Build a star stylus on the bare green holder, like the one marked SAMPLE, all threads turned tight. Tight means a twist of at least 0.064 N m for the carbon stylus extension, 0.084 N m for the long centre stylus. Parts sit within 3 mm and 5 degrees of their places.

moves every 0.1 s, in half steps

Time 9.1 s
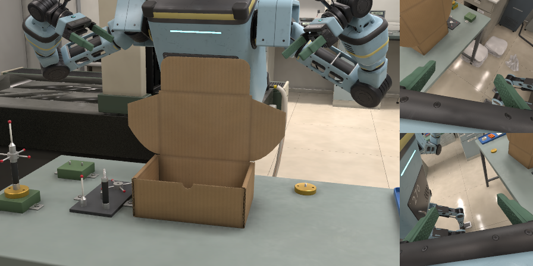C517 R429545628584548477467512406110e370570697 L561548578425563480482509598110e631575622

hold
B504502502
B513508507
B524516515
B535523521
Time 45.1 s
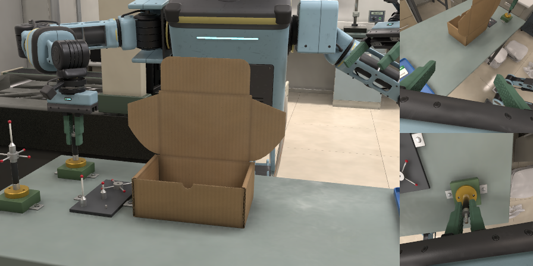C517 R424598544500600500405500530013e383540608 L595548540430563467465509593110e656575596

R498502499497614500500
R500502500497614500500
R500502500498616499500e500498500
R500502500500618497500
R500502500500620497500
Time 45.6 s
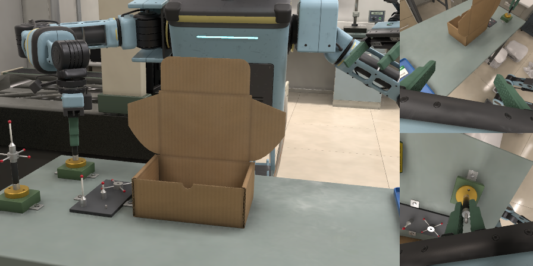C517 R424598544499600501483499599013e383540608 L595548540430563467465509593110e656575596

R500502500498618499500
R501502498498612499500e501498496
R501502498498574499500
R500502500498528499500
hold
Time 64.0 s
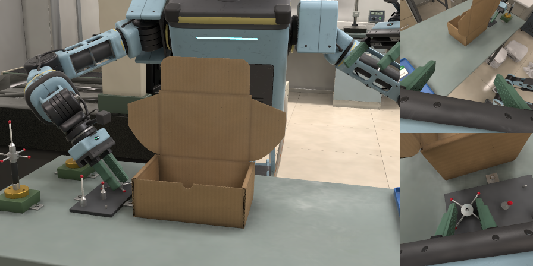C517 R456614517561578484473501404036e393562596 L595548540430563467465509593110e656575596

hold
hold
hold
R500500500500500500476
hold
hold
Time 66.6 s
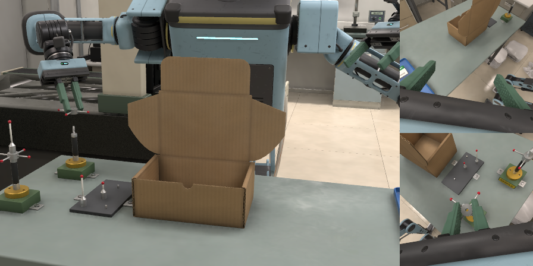C517 R426577542533579448415500447021e378536641 L595548540430563467465509593110e656576596

R496534502500510497500
R500526500500506497500
R500512500
hold
hold
R498504499
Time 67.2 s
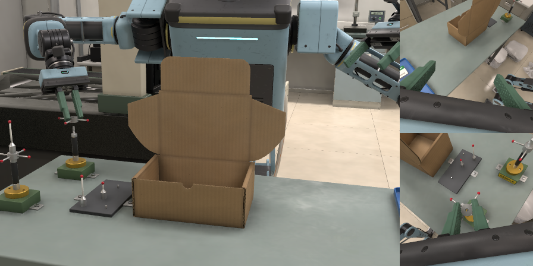C517 R425582542532578446413501450021e378536642 L595548540430563467465509593110e656575596

R500510497
R500516497
R500522500
R500524500
R500522500
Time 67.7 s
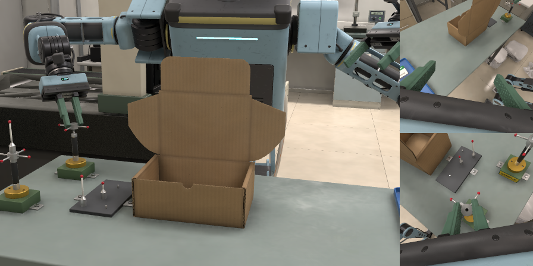C517 R425586542532578446413501450021e378536642 L595548540430563467465509593110e656575596

R500518500
R500512500
hold
R500502500
hold
hold
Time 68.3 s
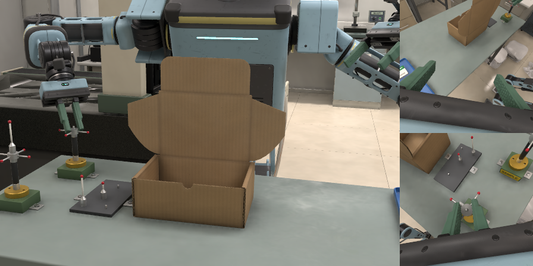C517 R425589542532578446413501450021e378537641 L595548540430563467465509593110e656575596

R500502500500500500512
hold
hold
hold
R500490500
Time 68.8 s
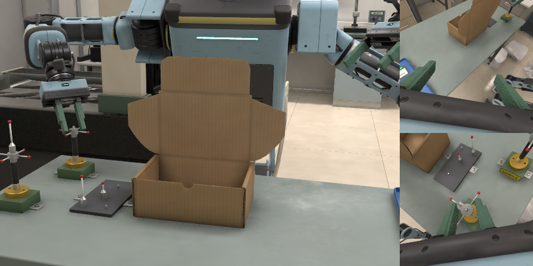C517 R425589542532578446413501450033e378537641 L595548540430563467465509593110e656575596

R500476500
R503468487501494506500
R510468466503480518500
R518486444507466532500e504528402
R521506424510452542500
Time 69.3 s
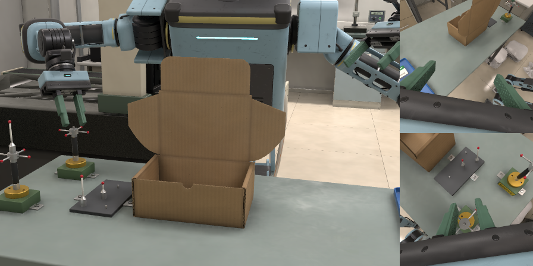C517 R428584533528585455425489434033e378540630 L595547540430563467465510593110e656575596

R525520414511442546500
R529528412513438544500
R526526412515438541500
R525524414519438537500
R525524420518440531500
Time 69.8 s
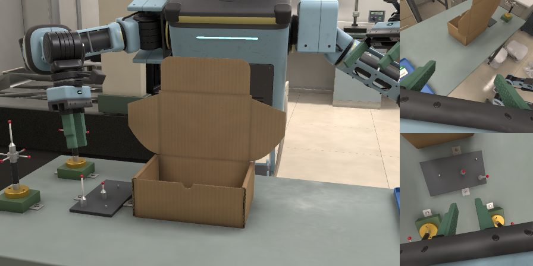C517 R434591509513597481481484403033e392546591 L595548540430563467465509593110e656575596

R523522425518442525500
R517520436516448521500
R514518446514456517500
R510520459513464513500
R507522472511474509500
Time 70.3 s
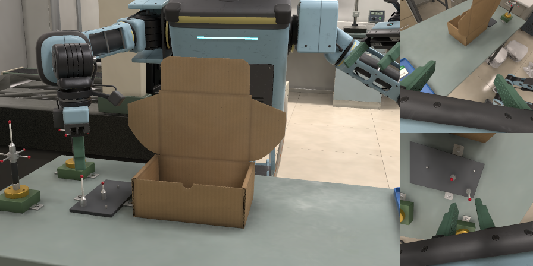C517 R438596494502600499525498403033e413544569 L595548540430563467465509593110e656575596

R504518485506484505500
R502508494502492501500
R498502499
hold
hold
hold
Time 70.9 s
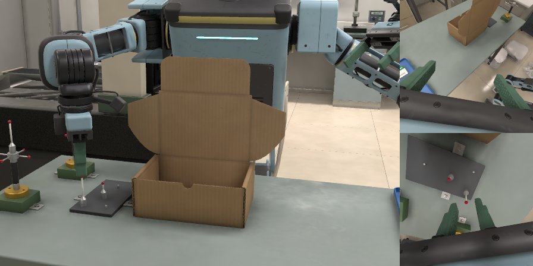C517 R439598493501600501530500405033e417544566 L595548540430563467465509593110e656575596

R500524500500500500492
R500550500
R503558500
R503548500
R502542501
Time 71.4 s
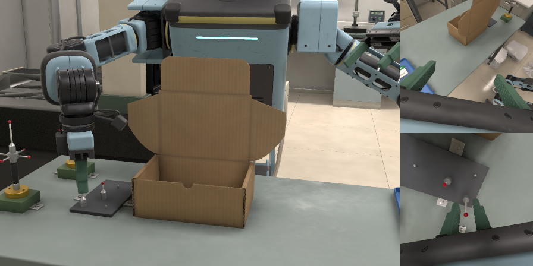C517 R439609493501600501530500405025e418549566 L595548540430563467465509593110e656575596

R500536500
R500528500
R501520498
hold
R500502500
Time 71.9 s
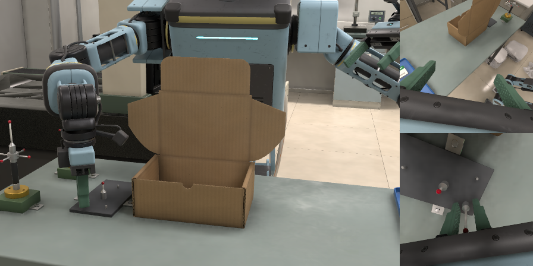C517 R439615493501600501531500405025e419552566 L595548540430563467465509593110e656575596

hold
hold
R500500500500500500476
hold
hold
hold
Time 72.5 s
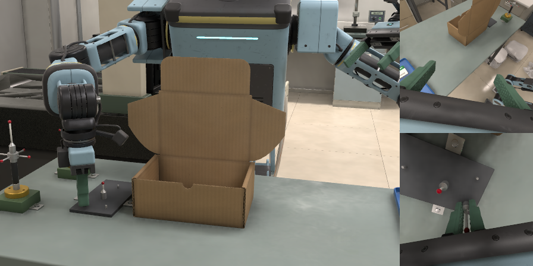C517 R439615493501600501531500405012e419552566 L595548540430563467465509593110e656575596

R500498500
R500488500
R499472502
R495452506500496500500
R488436514500488500500
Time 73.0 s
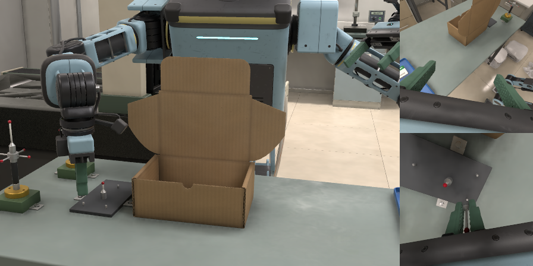C517 R438608494501600500533500406012e417550567 L595548540430563467465509593110e656575596

R470432533500472500500
R454440553502456501500
R443450565502446501500
R444460570501442498500
R452462577501440498500
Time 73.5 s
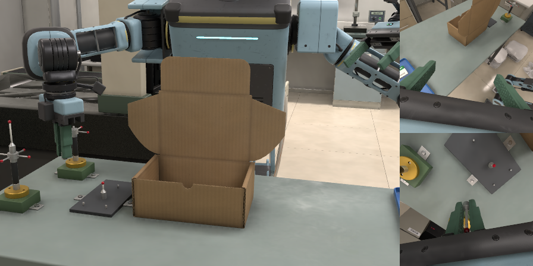C517 R425593510501600500571500429012e401543579 L595548540430563467465509593110e656576596

R463462581503436500500
R478464586502436501500
R490466588500438500500e454480568
R502468582501444498500
R508474575503452500500
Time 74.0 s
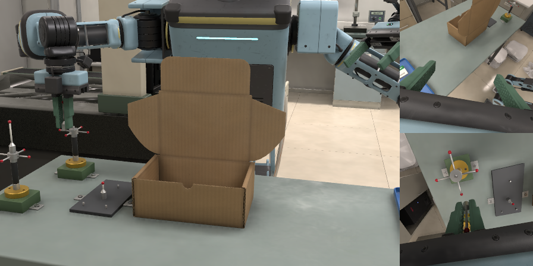C517 R422583533501600500598499479012e387539598 L595548540430563467465509593110e656576596

R510482563503458500500
R508488553501462498500
R506500539501468498500
R504510524500478500500
R502510510500488500500
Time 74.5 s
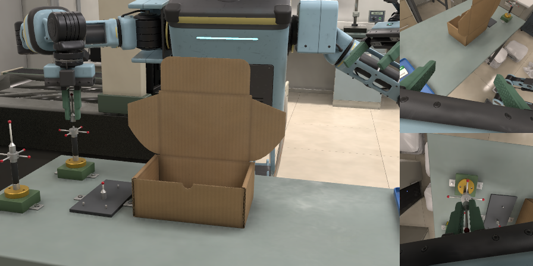C517 R424582544501600501600499508012e383538607 L595548540430563467465509593110e656575596

R500504503
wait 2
R500502500500500500500
R499506502500498500500
R499508502
R498510499
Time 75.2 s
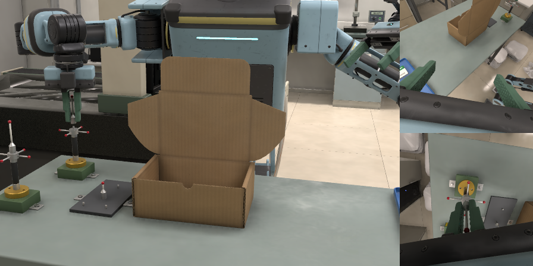C517 R424584544501600501600499509012e383538608 L595548540430563467465509593110e656575596

R498512499
R500512500
R500508500
R500506500
hold
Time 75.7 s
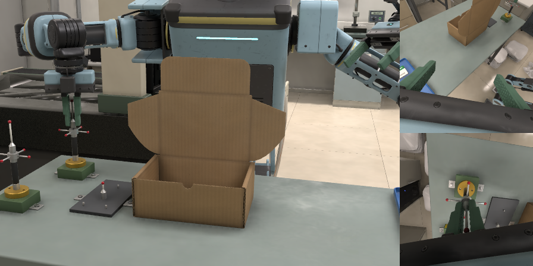C517 R424586544501600501600499509012e383539608 L595548540430563467465509593110e656575596

hold
R500502500501550498500
R501502498500598497500e498496506
R501502498498612499500
R501502498498612499500
